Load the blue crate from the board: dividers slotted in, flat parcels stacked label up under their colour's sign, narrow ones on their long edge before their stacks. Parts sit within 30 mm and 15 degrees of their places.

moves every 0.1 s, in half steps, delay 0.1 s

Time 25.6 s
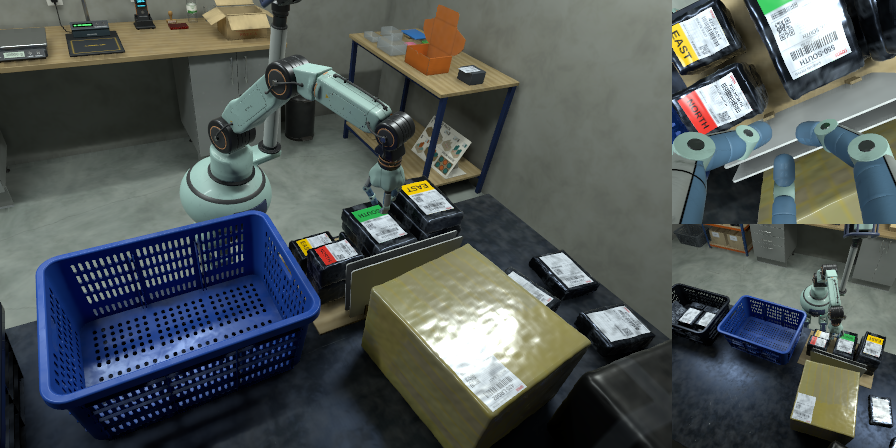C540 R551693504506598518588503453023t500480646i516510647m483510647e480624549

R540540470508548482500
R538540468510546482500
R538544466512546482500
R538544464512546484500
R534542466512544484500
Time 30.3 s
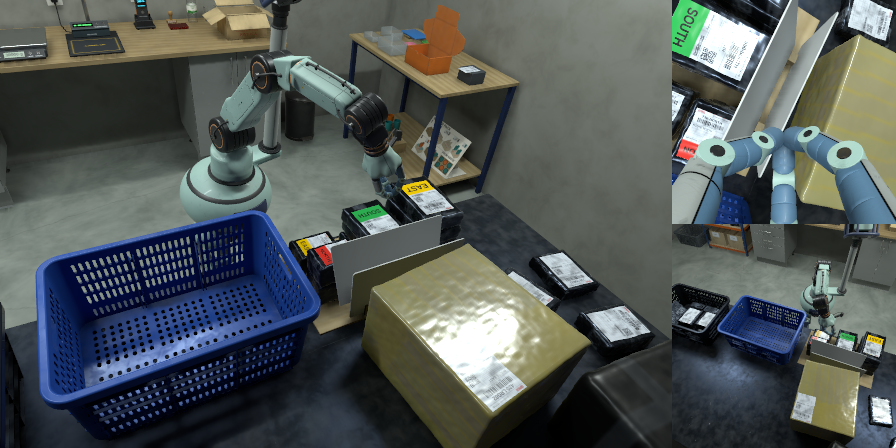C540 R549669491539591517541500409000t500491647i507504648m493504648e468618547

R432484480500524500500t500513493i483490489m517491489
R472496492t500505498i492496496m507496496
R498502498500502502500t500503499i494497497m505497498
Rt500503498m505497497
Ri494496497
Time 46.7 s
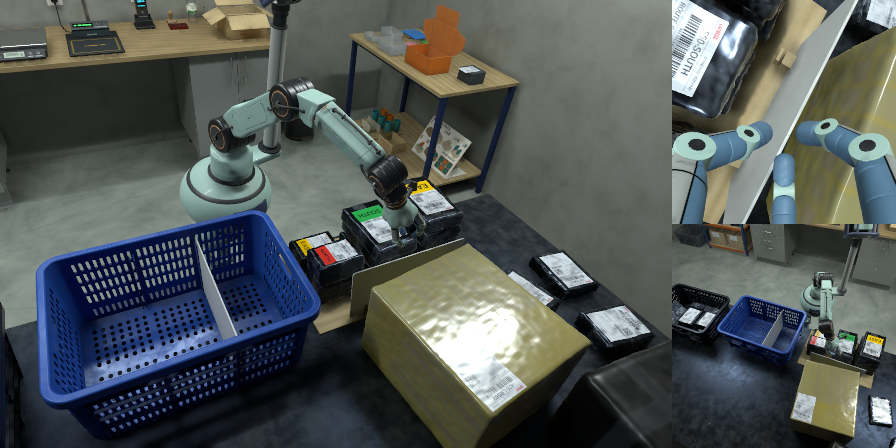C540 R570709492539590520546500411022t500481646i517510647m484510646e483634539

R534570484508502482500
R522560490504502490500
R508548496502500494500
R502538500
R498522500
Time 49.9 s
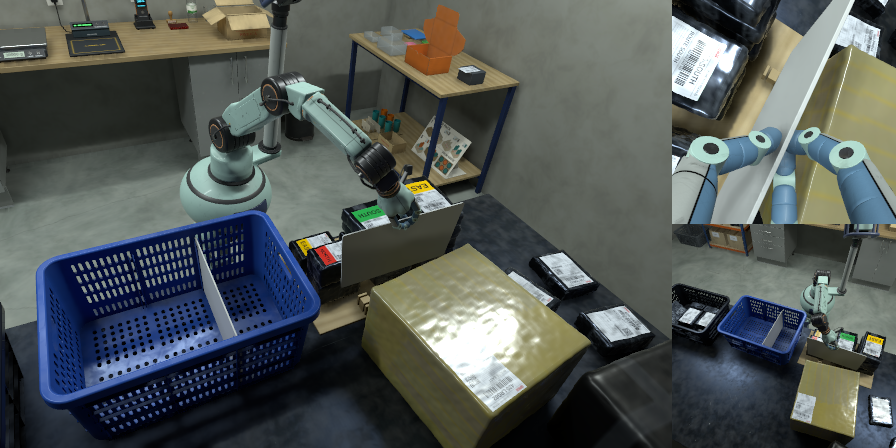C540 R565690489549584525545499411000t500490645i505503645m495503645e476629539

R448406500500502502500
R438416494500508502500
R424428488502512500500
R410452480502518500500
R402474472500524500500
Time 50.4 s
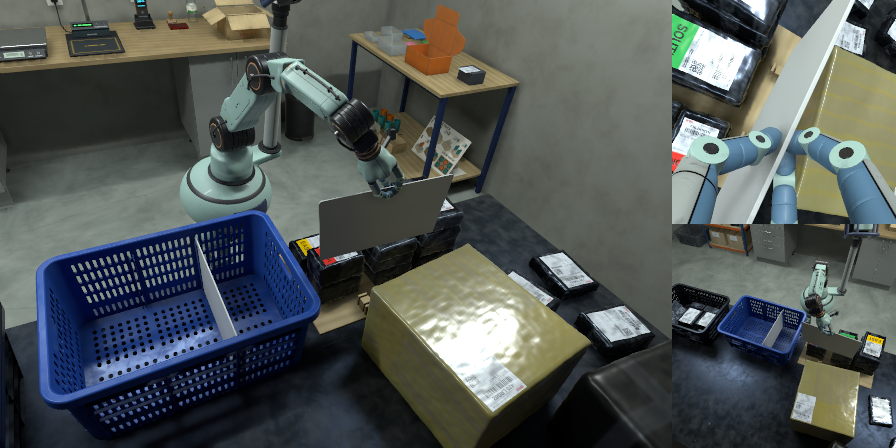C540 R548666487550584522541500409000t500490645i505503645m495503645e466618544

R398490470500528502500
R396496468500530502500
R398500466500530500500
R398502466500530500500
R398502468500530502500
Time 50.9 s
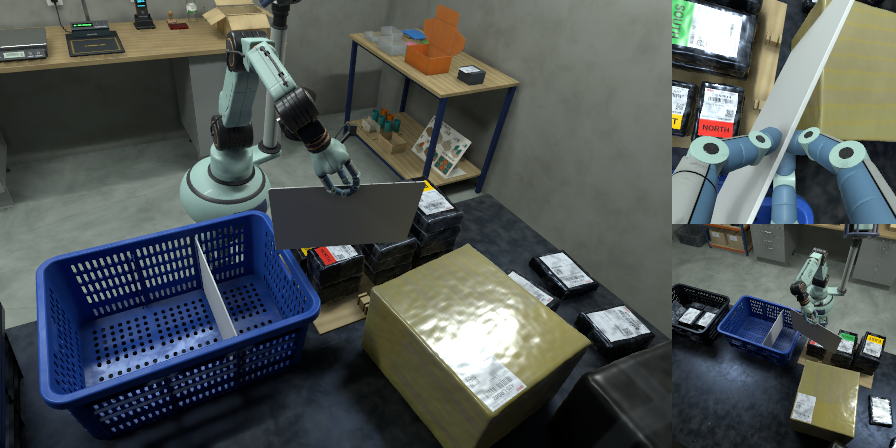C540 R521662477555583509516500401000t500490645i505503645m495503645e451608552

R398500468500530502500
R398500466500530502500
R400500466500530502500
R398502466500532502500
R398502466500530502500
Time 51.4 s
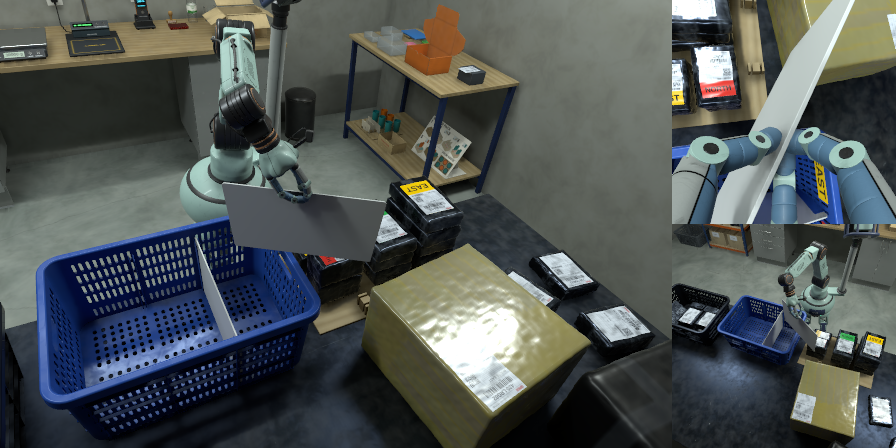C540 R493663467555583493487500401000t500490645i505503645m495503645e442604557

R398500466500530502500
R400500466500530502500
R398500466500532500500
R400502466500532500500
R400502466500530502500
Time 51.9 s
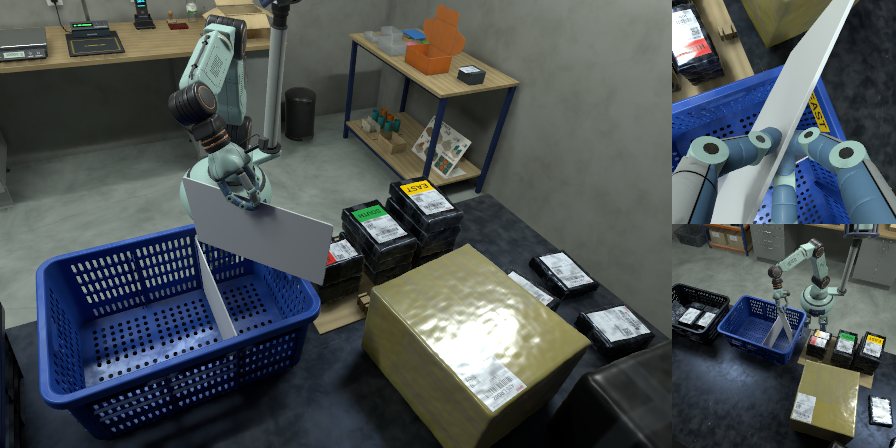C540 R465663457550584478459501409000t500490645i505503645m495503645e436603558

R400500466498530502500
R400500466498530502500
R400500466500532502500
R400500464500532500500
R400500464500530500500
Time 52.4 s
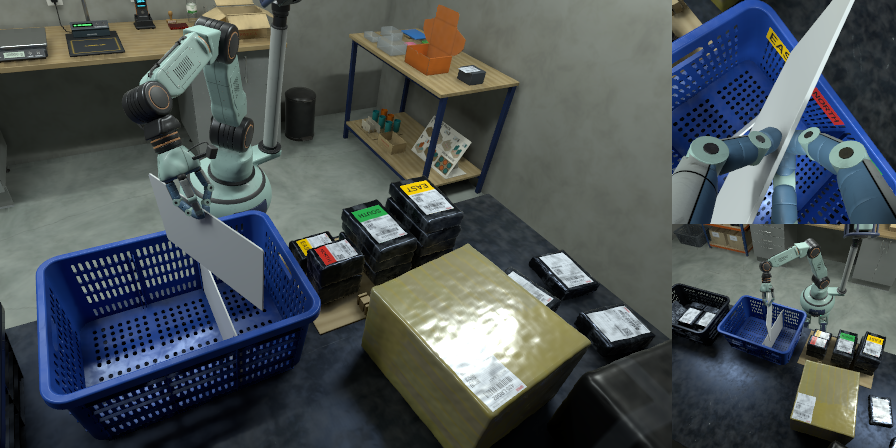C540 R437663446541584465434500424000t500490645i505503645m495503645e430605554

R400500466500530502500
R400502466498532502500
R402506466498530502500
R410512468500528500500
R438534478500520500500
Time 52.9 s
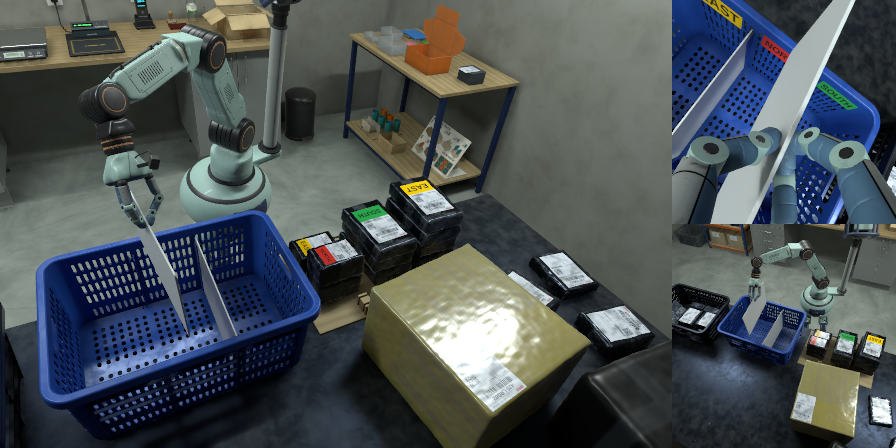C540 R406664435529584454414500448000t500490645i505503645m495503645e420610545

R470550490498510502500
R492536498
R500512500
hold
hold
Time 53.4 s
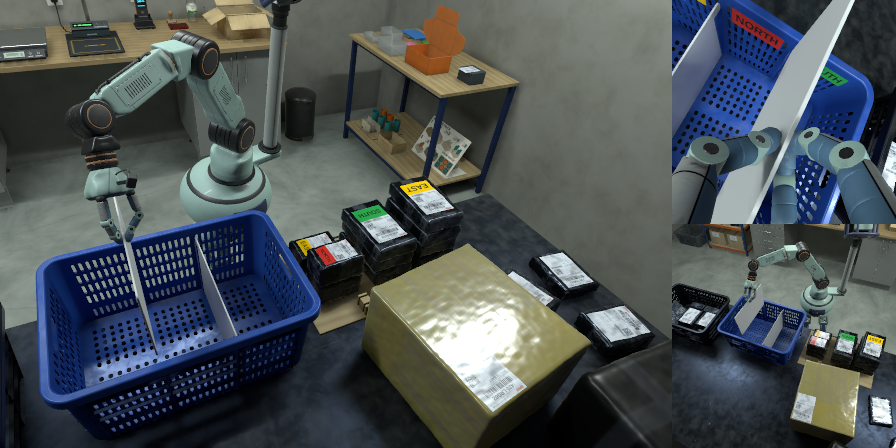C540 R400672433525584451411500454000t500490645i505503645m495503645e419611543

R502510502498498502500
R504518502498498506500
R504512502
hold
hold
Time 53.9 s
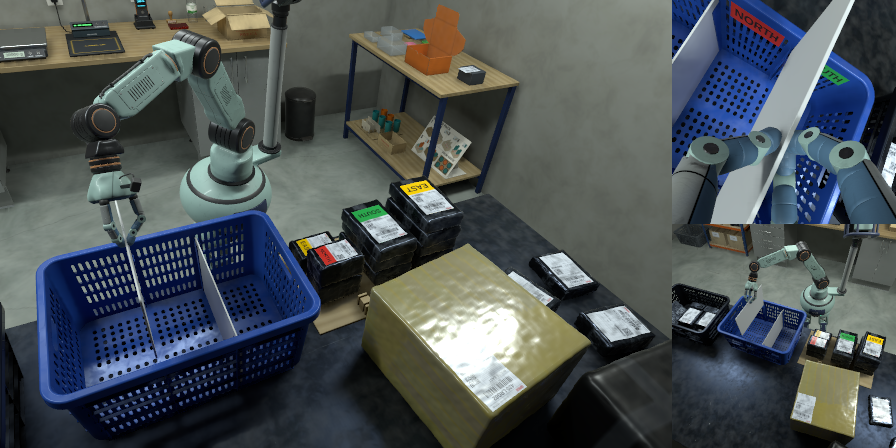C540 R400674433523584451411497454000t500490645i505503645m495503645e420611544

hold
R498506498500498500500
R498514498
R498520498
R500522498
R500524500
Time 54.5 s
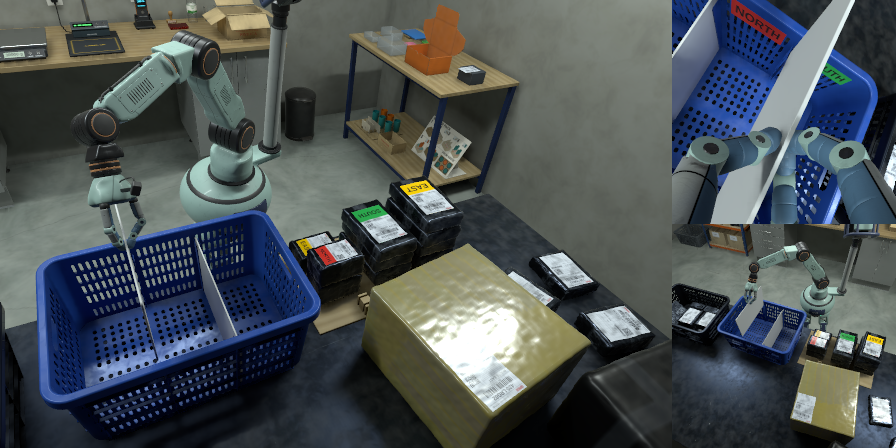C540 R400677432523584451412497453000t500490645i505503645m495503645e419611543

R500522502
R500512500
R500504500
hold
hold
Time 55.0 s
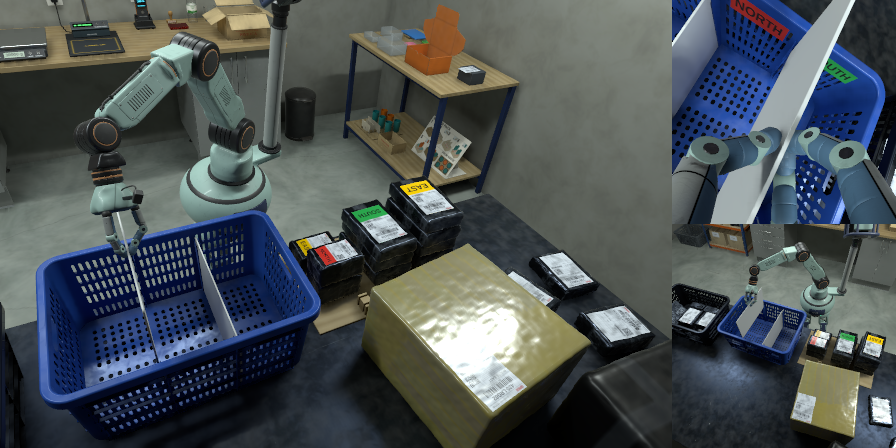C540 R400681432523584451412497453000t500490645i505503645m495503645e419612542

R500526502498500500500
R500556502
R500572502
R500578502
R500586502
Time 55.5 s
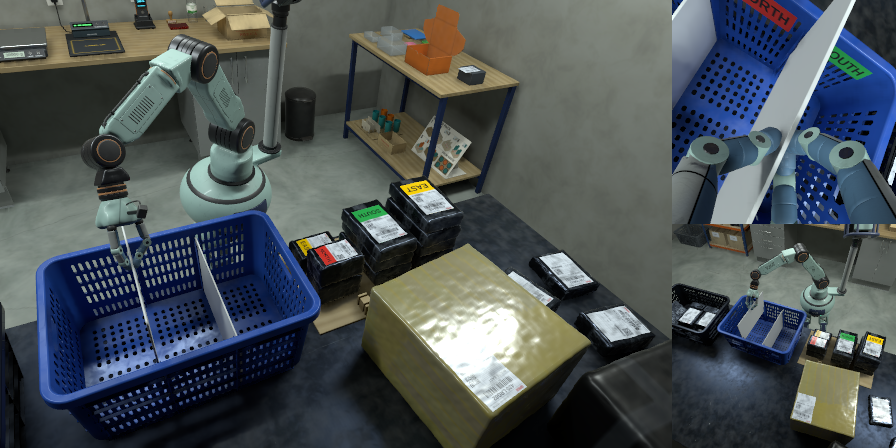C540 R400694433523583450412497453000t500490645i505504645m495503645e419613541

R500592500
R502594500
R502590502
R500572502
R500554500i466479463
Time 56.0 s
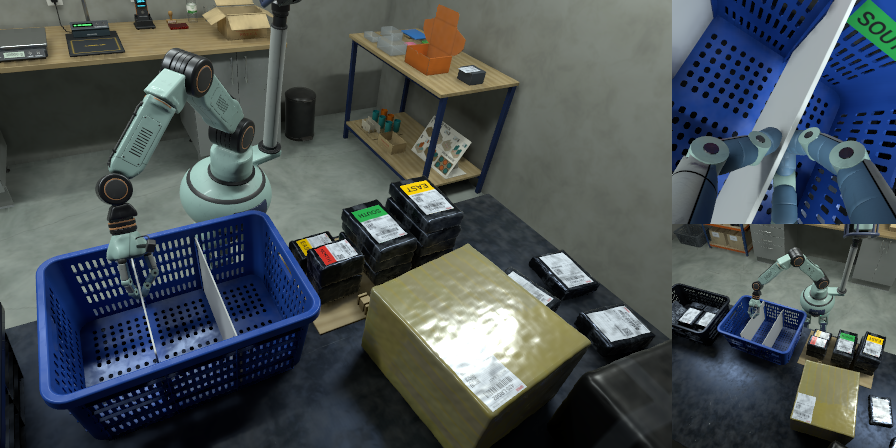C540 R400718433523583450412496453000t500490645i505504645m495503645e416619533

R500542502500498500500
R500534502
R500520502
hold
hold
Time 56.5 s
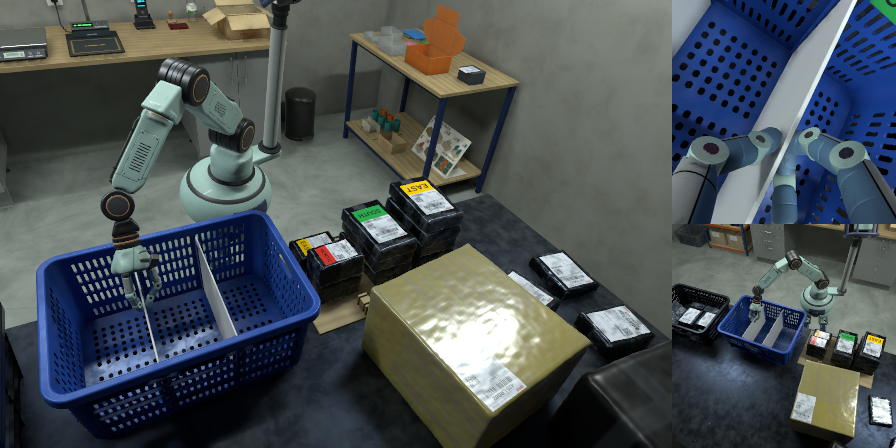C540 R400727433523583450412496453000t500490645i505504645m495503645e415623529

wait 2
Rt500520488i477486480m524486480
Rt500504498i495497497m505497497
Rt500498500i501501500m499501500
Rt500496500i503502500m497502500
Rt500492500i508504500m492504500
Rt500489500i510505500m490505500
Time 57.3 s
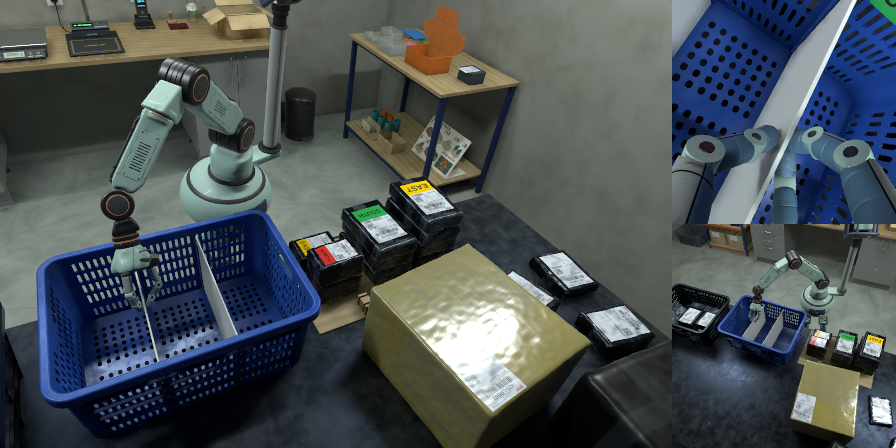C540 R400727433523583450412496453006t500486646i507506646m492505646e415623529

Rt500493501i510504501
Rt500498501m494503501
hold
Rt500501500
hold
hold
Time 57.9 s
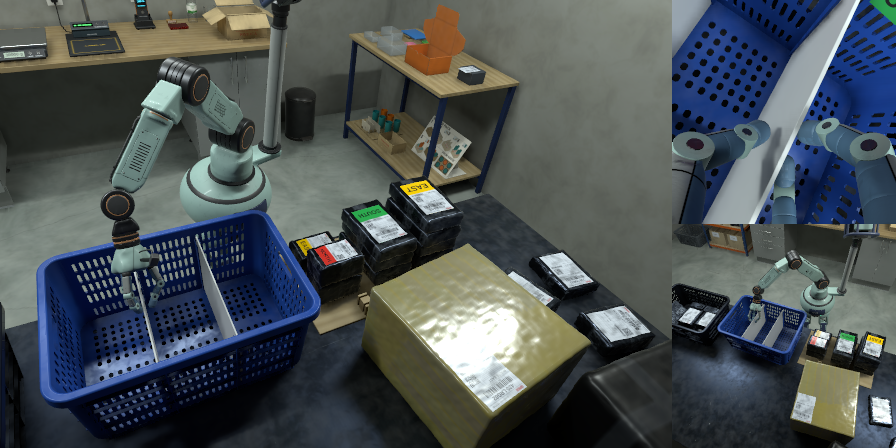C540 R400727433523583450412496453025t500479647i518510647m483510647e415623529

R500450500t500491500i508505500m492505500
R500402500t500479500i518511500m481511500
R502382504t500469500i528516500m472516500
R510386508498498502500t500469500i528516500m472516500
R530396520496490504500
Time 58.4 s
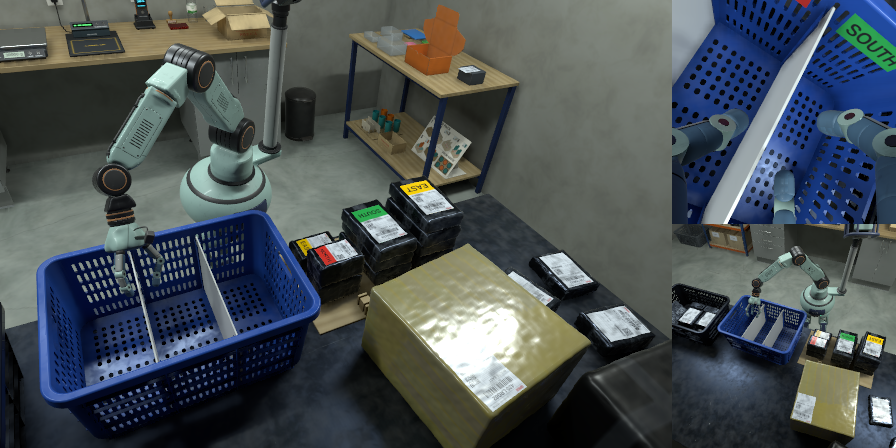C540 R400707433523583450412496453072t500455647i537522647m463522647e417617535

R554416538494480508500
R578448556492472514500
R592476568490468516500
R600494574490464516500
R600502574490464516500
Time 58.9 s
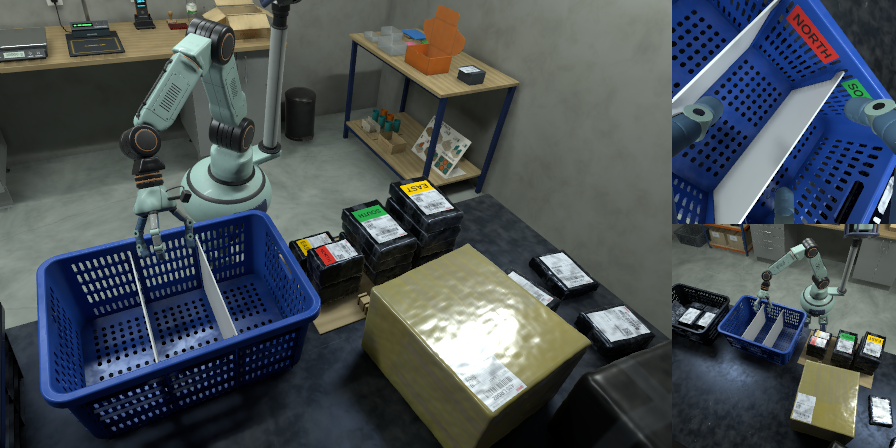C540 R422691449526582448429480433103t500440647i552530647m449530647e430603558

R600504574490464516500
R600502574490462518500
R600502574490462518500
R598502572490464516500
R598502572490464516500
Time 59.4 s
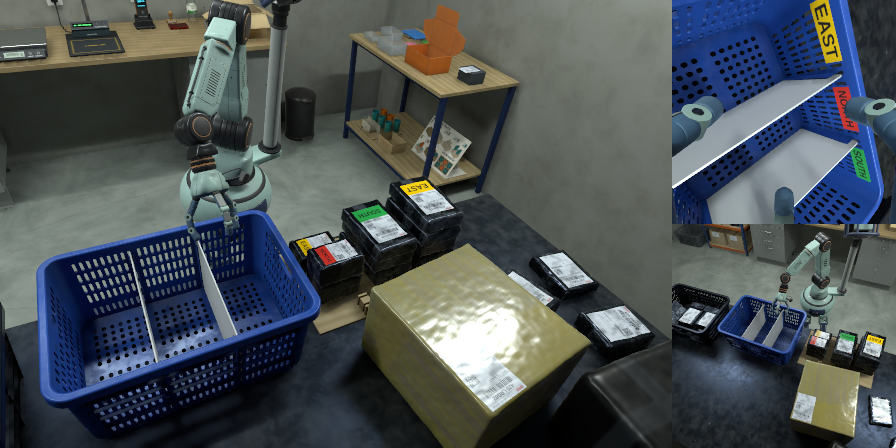C540 R447691468529581449457463418103t500440647i552530647m449530647e437599575

R600502572490464516500
R600502572490464516500
R600502572490464516500
R600502572490464516500
R598502572490464516500
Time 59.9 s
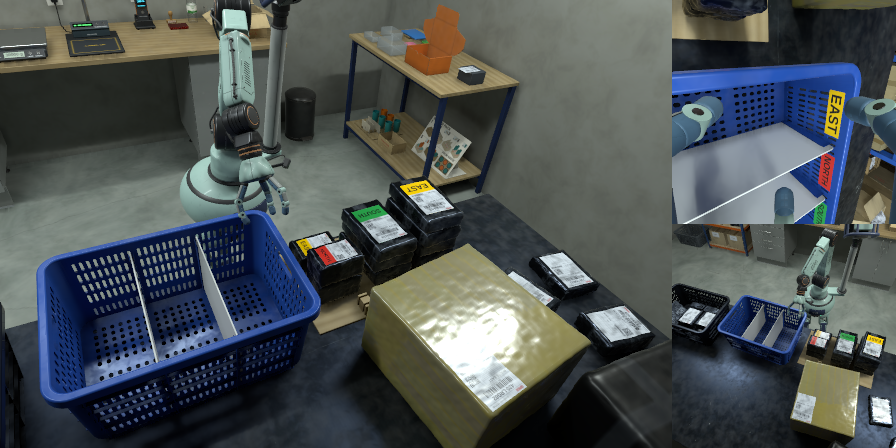C540 R474692489533580450493450414104t500440647i552530647m449530647e436597592

R600502572490462516500
R602500572490462516500
R602500572490464516500
R604502572490466514500
R604502572490468512500
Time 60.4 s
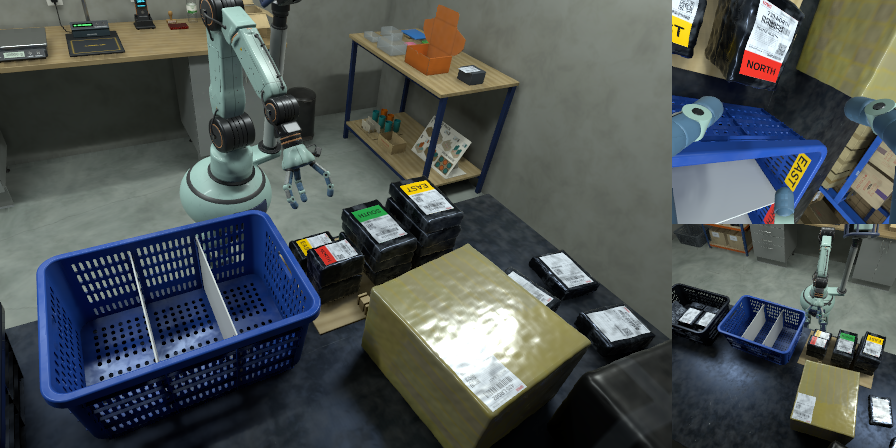C540 R501692510536581453530443424104t500440647i552530647m449530647e428597595

R604504572492470512500
R602504572494474510500
R602506572496478506500
R602506574496482504500
R602508572498486502500
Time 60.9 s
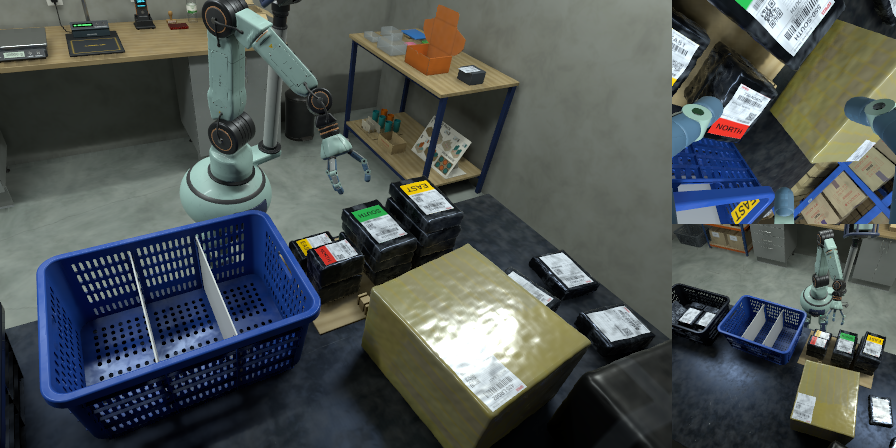C540 R529693531539581456552441438104t500440647i552530647m449530647e433597586

R602508572498488500500
R600506572500490498500
R600506574500492496500
R600508572500492498500
R602508572500490498500
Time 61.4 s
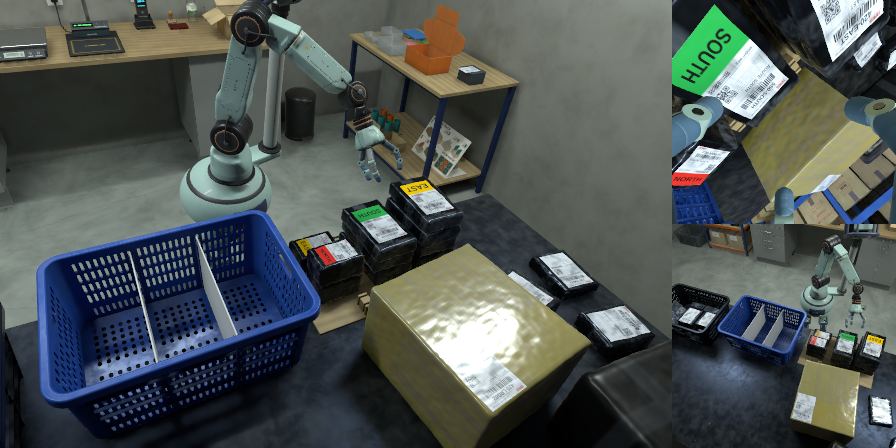C540 R556695552543580459558440445104t500440647i552530647m448530647e451600582

R602506574498490498500
R600506574498490496500
R600506572500490496500
R602506572500490498500
R594506568498492498500
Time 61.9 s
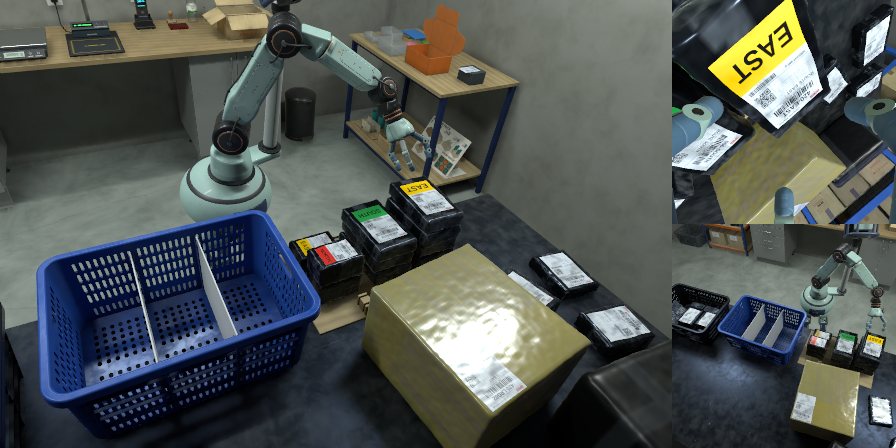C540 R586697575548579462563439451104t500440647i552530647m448530647e478610588

R558504542498494498500
R520500514
hold
hold
hold
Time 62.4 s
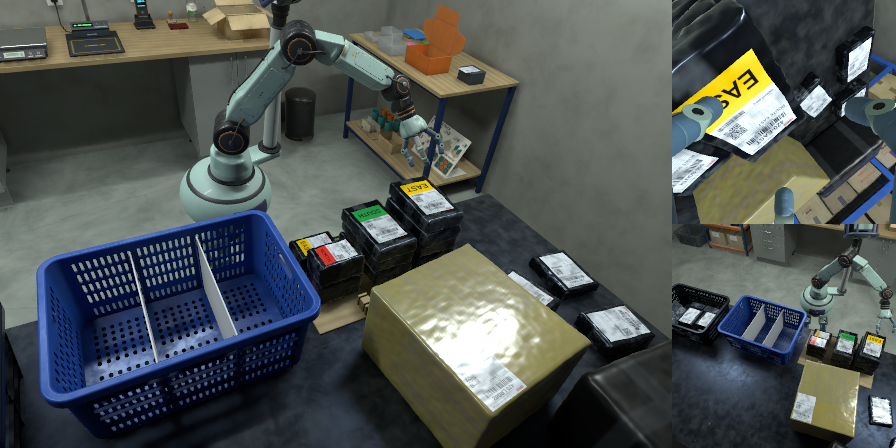C540 R594697581549579463563438453104t500440647i552530647m448530647e483614590

R500502500
R512504474
R534510426
R552516394502502500500
R558518384
